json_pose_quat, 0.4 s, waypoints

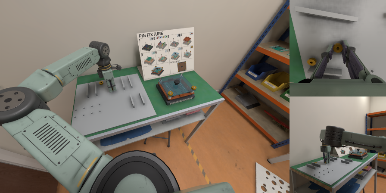R 773 96 26, 0 0 -100, -97 -26 0, 25. Base. Camera 233 -15 503, 66 -13 -74, -19 -98 0
{"arm": {"position": [0.773, 0.096, 0.026], "rotation": [0.000, 0.794, -0.608, 0.002], "gripper": 0.025}, "base": [0.000, 0.000, 0.000]}

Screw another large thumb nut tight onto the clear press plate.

{"arm": {"position": [0.770, 0.071, 0.106], "rotation": [0.001, 0.863, -0.506, 0.002], "gripper": 0.000}}
